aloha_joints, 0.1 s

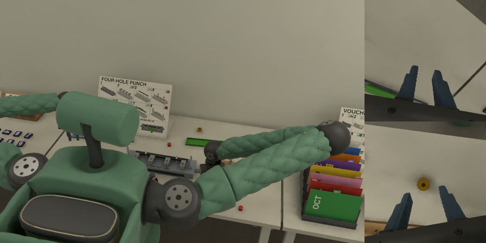R joints 115 57 -141 132 -101 59 -127, 539 -287 70, 0 -1 -100, -34 94 0, 46. L joints 103 74 -111 125 88 -80 71, 603 397 171, 0 -1 -100, -34 94 -1, 26. Torso joints 668. Base. Camera -669 -396 1296, 79 16 -59, 21 -98 2
[1.793, 1.292, -1.935, 2.181, 1.531, -1.402, 1.233, 0.23, 2.004, 0.989, -2.463, 2.310, -1.761, 1.032, -2.216, 0.42, 0.668, 0.000, 0.000, 0.000]

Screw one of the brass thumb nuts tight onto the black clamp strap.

[1.793, 1.292, -1.936, 2.184, 1.528, -1.403, 1.232, 0.23, 1.948, 1.000, -2.425, 2.303, -1.796, 1.041, -2.204, 0.42, 0.669, 0.000, 0.000, 0.001]
